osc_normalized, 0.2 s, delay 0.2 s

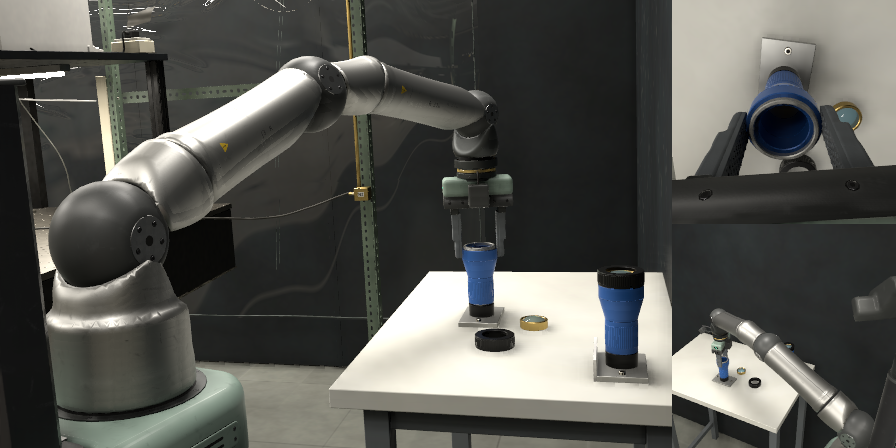R 745 -117 120, 0 0 -100, 42 -91 0, 57. Base. Camera -572 -633 410, 85 51 -16, 50 -86 -7

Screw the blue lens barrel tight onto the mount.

[0.000, 0.000, 0.000, 0.000, 0.000, -0.167, -0.23, 0.000, 0.000, 0.000]
